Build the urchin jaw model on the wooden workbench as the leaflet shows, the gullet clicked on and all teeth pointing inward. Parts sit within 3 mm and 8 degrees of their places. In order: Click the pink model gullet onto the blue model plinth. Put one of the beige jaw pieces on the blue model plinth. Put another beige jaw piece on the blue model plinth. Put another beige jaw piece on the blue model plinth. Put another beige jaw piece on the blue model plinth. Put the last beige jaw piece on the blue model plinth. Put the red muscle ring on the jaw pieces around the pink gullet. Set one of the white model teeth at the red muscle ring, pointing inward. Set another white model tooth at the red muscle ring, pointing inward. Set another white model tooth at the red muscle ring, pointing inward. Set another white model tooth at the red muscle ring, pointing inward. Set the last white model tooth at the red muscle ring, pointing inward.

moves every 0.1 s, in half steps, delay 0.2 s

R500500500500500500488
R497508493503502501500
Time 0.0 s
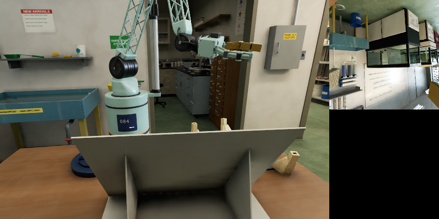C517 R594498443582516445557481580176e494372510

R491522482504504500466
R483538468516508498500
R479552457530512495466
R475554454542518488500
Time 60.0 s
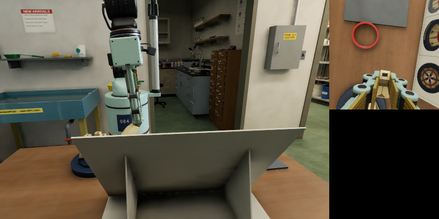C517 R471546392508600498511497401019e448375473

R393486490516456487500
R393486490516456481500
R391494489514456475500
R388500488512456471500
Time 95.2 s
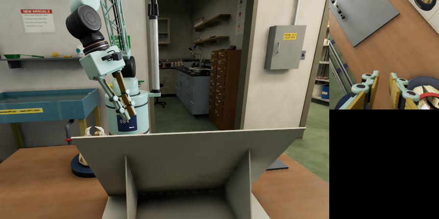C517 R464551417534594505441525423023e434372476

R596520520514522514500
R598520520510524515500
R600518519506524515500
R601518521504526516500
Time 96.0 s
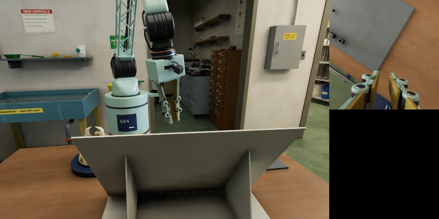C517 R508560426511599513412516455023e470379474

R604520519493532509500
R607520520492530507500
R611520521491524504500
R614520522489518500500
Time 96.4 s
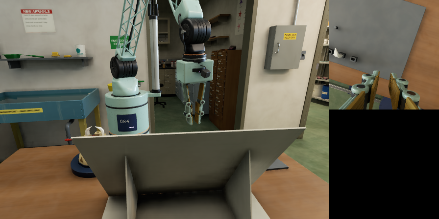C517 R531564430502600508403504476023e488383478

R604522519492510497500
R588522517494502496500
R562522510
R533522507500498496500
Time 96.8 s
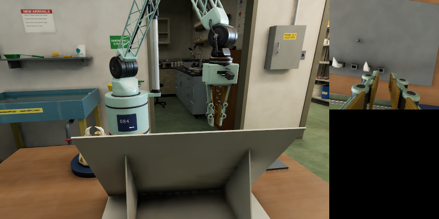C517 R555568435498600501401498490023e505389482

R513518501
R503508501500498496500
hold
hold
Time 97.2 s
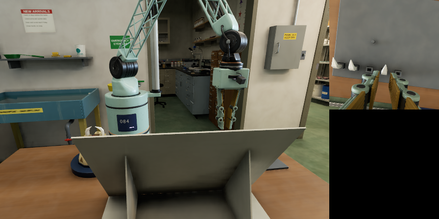C517 R565573436498600500401498489023e512394482

R499502498
R499514498500502500500
R499530498500504500500
R501542497500504500500
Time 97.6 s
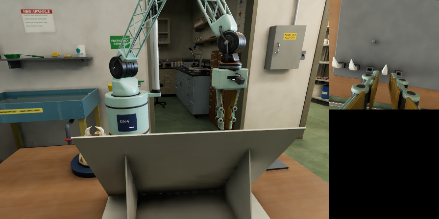C517 R564573436500600500401500488023e512393482

R501542497499502498500
R500534500
R498524501
R501510502
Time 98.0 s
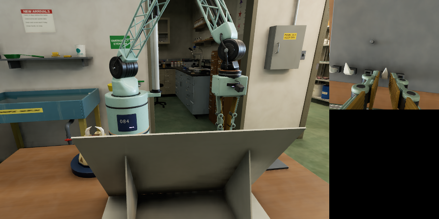C517 R564581436500600500400500491023e516398478

hold
R500500500
R500500500500500500477
hold
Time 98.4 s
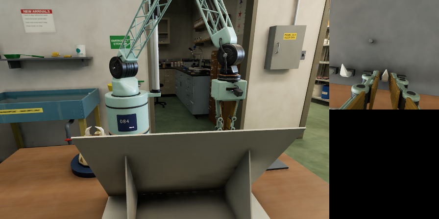C517 R564585436500600500400500490023e517400477

R500500500
hold
hold
hold
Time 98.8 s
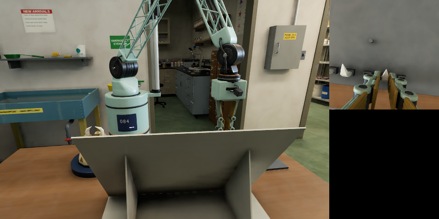C517 R564585436500600500400500490014e517400477

R500498500
R500488500
R499476498
R499472498
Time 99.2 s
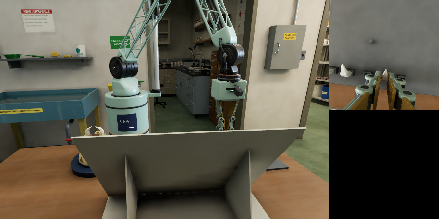C517 R564584436500600500400500490013e517400477

R501476497
R502488499
hold
R500500500
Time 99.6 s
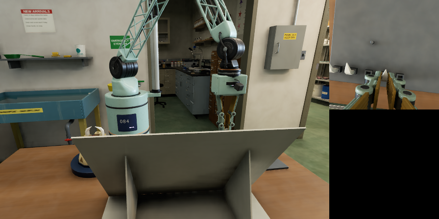C517 R564579436501600500400501490013e514396479

hold
R500496500
R493484498500502500500
R480468497
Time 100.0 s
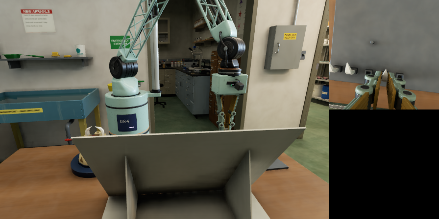C517 R564578436500600500400500490013e514396479

R445466491502504499500
R409472486503506503500
R387478480505504502500
R379480481
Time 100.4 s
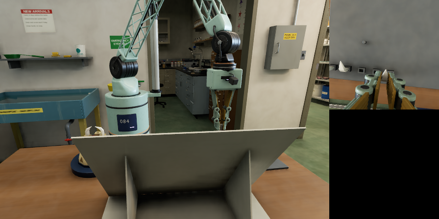C517 R556573434501600500400501493013e508392481

R376482480503498503500
R376482480502496506500
R376480480502496506500
R377482482501498504500
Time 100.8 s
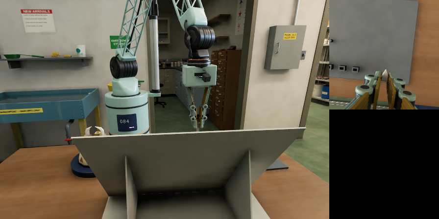C517 R529568430502600502400502493013e491384478

R377480482
R376480480499498503500
R376482480
R376482480497500503500
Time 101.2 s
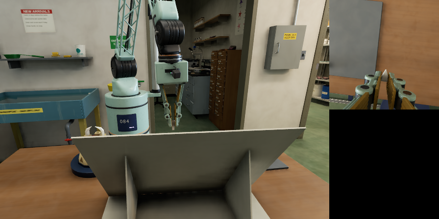C517 R502564426503600503400504491013e474378477

R376482480497502503500
R377480482497502503500
R376482480495502504500
R376482480493502505500
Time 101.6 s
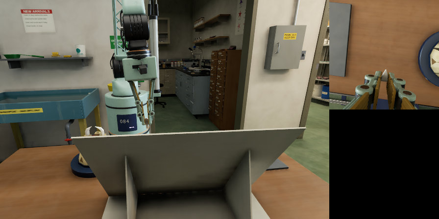C517 R475559421506600501401506491013e456374478

R376482480493506505500
R381484480494510507500
R392492478496512506500
R413500476498512507500
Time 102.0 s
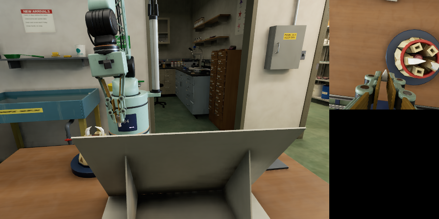C517 R448555417507600497400507494013e439370481

R444512477498510507500
R474518482
R491514488
hold
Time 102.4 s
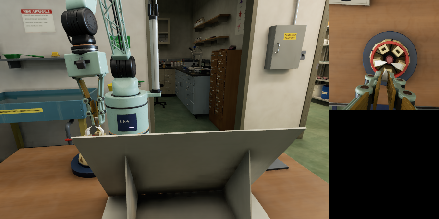C517 R432556412506600495400506502013e429371480

R502500499
hold
R500502500
R500508500
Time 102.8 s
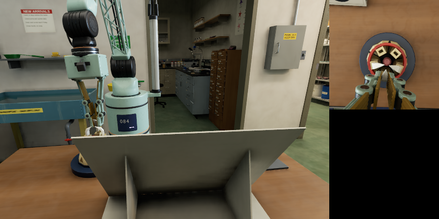C517 R432557411504600494400504502013e430372478

R500516500
R500520500
R500518500
R500518500
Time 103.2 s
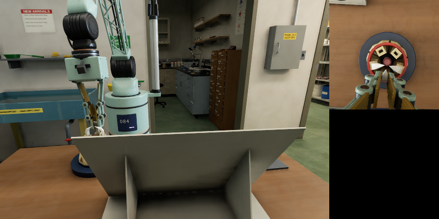C517 R432559411504600494400504502013e430373476

R500516500501498502500
R500510500
R500502500498500501500
hold
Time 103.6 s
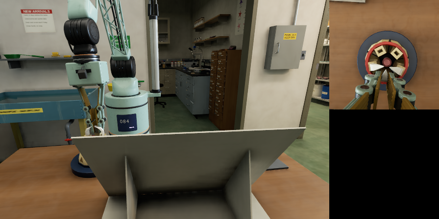C517 R432563411503600495400503501013e430375472

hold
R500502500502500499515
R500502500502500499510
R500502500500500500500
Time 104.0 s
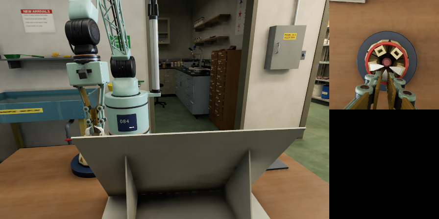C517 R432563412503600494400503501013e430375472

hold
R500496500
R500480500
R503464503
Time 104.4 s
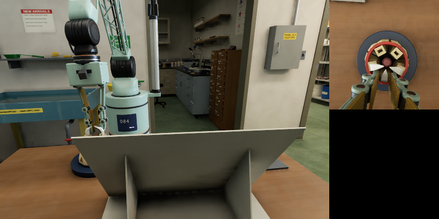C517 R432563412503600494400503501023e430375472

R525456509498496501500
R553460514498490501500
R587472520498486501500
R611482521498486501500
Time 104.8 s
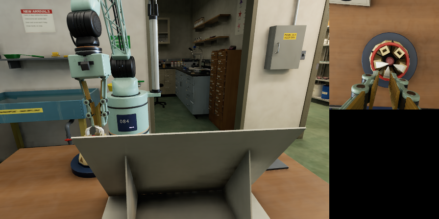C517 R436555413503600493400503499023e432371479

R618488522499488503500
R615488524499490503500
R614490522498494501500
R615490524497496499500
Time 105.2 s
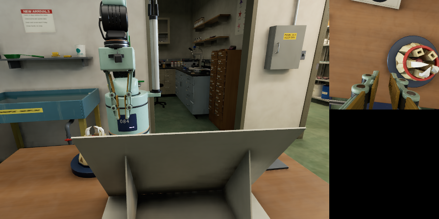C517 R459551418500600491401499489023e444368487

R615494524497496497500
R615496524497496497500
R616500523497496497500
R622502525494496496500
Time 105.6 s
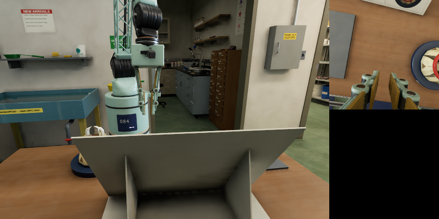C517 R484549423497599488401495487023e457367492

R624502527493498494500
R626500526493500494500
R626504526493500494500
R626510526493500492500
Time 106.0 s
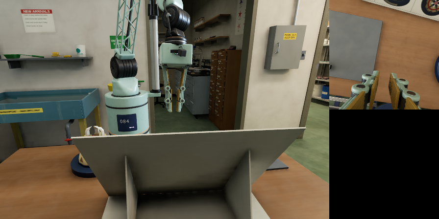C517 R511549428496598482401494486023e471369497

R626516526494502490500
R624526525494502491500
R621538524494504491500
R619548524494504491500
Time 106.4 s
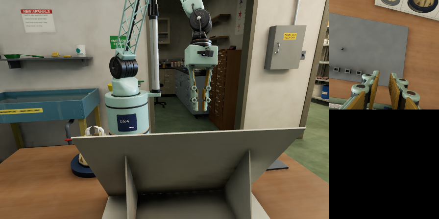C517 R538551434498597476401495488023e487372500

R616552523494504491500
R615554524496502491500
R609552522497498493500
R595548517497494493500
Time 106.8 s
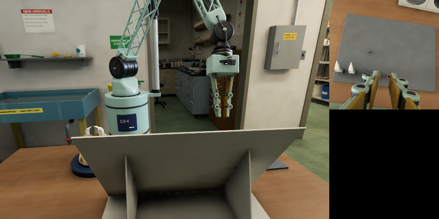C517 R564561439499596472400497492023e506382500

R572542513
R542534507500496494500
R520526503
hold
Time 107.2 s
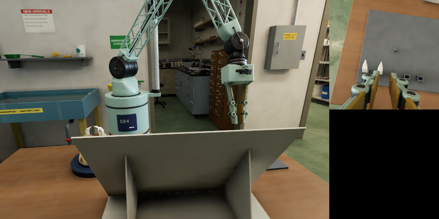C517 R582571443501596471401498490023e522392500

R499504498501498497500
hold
hold
R502514495502502499500
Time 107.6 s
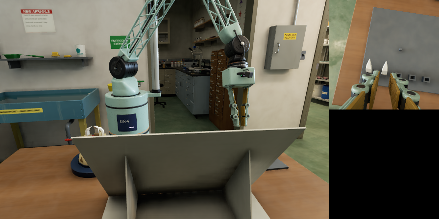C517 R584573443503596471401500488023e525394499

R503530490503502501500
R503542486
R502540489500502500500
R501532491
